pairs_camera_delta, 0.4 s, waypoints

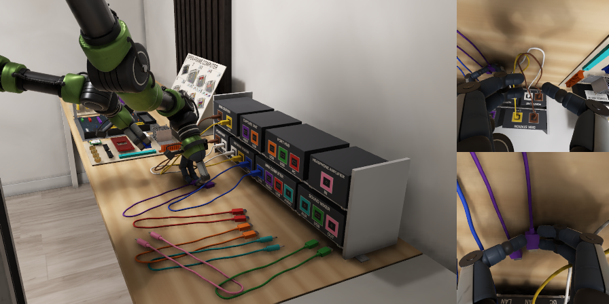R -95 96 1218, 5 92 39, -56 -30 77, 14, tips 0 -16 127, 12 15 130, -12 14 130. L -252 -24 1253, 52 68 52, -42 -32 85, 25, tips 0 21 129, 12 -21 131, -12 -20 130. Base. Camera 1305, 0 -93 -36

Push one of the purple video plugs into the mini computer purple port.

R: position x=-1 y=-53 z=-35 grip=-14 thumb thumb_x=+0 thumb_y=+9 thumb_z=-4 index index_x=+0 index_y=-8 index_z=-4 middle middle_x=+0 middle_y=-8 middle_z=-4 | L: position x=+0 y=+0 z=+0 rotation rx=-0.1 ry=-0.3 rz=+0.3 grip=+1 thumb thumb_x=+0 thumb_y=+0 thumb_z=+0 index index_x=+0 index_y=+1 index_z=+0 middle middle_x=+0 middle_y=-1 middle_z=+0 | base forward=+0 left=+0 turn_left=+0.0
